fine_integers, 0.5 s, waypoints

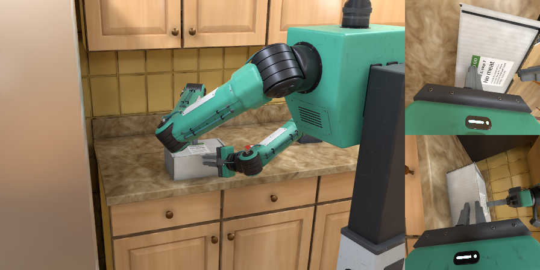R 510 190 86, 92 31 -23, 25 -5 97, 13. L 650 161 112, 1 -1 -100, -97 23 -1, 0. Base. Camera -718 947 710, 81 -48 -34, -51 -86 1
51035,19038,8638,12995,15824,13805,1318,65024,16112,11197,-19485,24629,-188,0,0,0,0

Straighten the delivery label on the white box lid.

51101,18939,8575,12987,15848,13791,1318,63690,16375,10871,-19510,24650,-180,0,2,-1,-2
